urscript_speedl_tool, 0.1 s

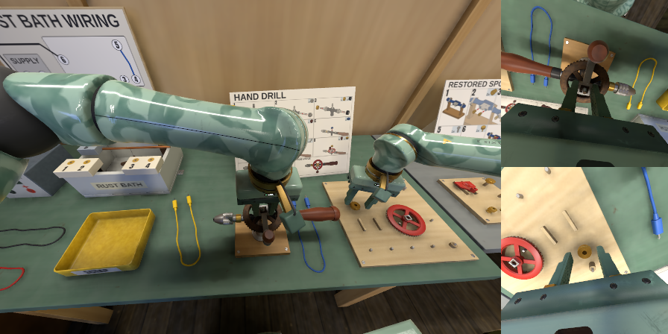R 320 434 298, 0 100 0, -97 0 26, 46. L 29 338 213, -1 99 11, -100 0 -9, 24. Base. Head -12 44. Camera 474, 0 70 72, 100 0 0

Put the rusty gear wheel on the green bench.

speedl(in_tool([-0.002, 0.004, -0.225, 0.00, 0.00, 0.00]), a=5) # right
rq_move(149) # right
speedl(in_tool([-0.004, 0.000, -0.006, 0.00, 0.00, 0.00]), a=5) # left
rq_move(222) # left
set_base([0.000, 0.000, 0.00])
set_head([0.00, 0.00])
